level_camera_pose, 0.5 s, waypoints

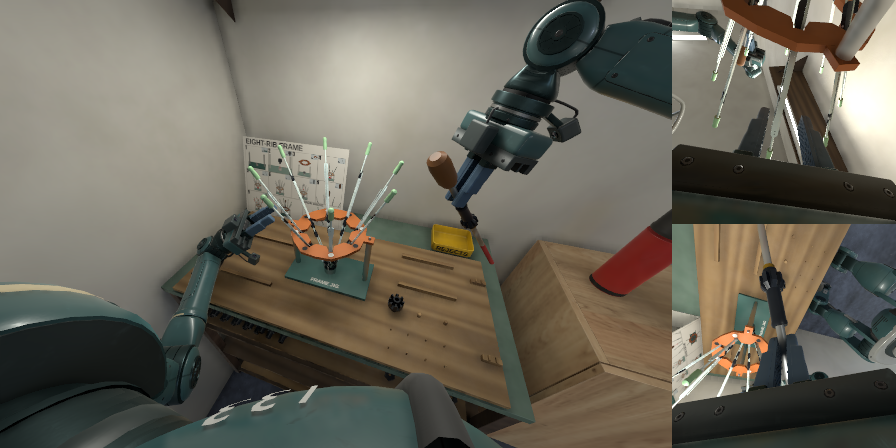R 204 207 317, -25 97 -4, 23 2 -97, 8. L -162 334 435, 84 -55 6, -8 -1 100, 36. Base. Head 19 40. Camera 1341, 0 64 77, 100 0 0
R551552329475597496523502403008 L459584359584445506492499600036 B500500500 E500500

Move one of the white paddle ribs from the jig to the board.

R564582308508599507564500424000 L459583359
